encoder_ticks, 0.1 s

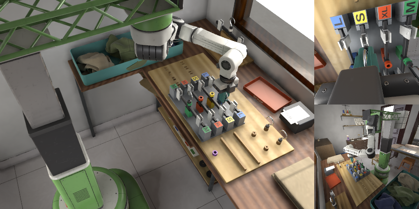R joints -55 66 102 120 -64 -91 23, 656 -64 174, 1 -2 -100, -100 -1 -1, 8. Torso joints 557. Base. Camera -27 -802 1223, 28 60 -75, 90 -44 -2
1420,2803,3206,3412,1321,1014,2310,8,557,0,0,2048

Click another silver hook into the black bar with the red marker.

1298,2828,3252,3478,1317,1032,2356,0,557,0,0,2048
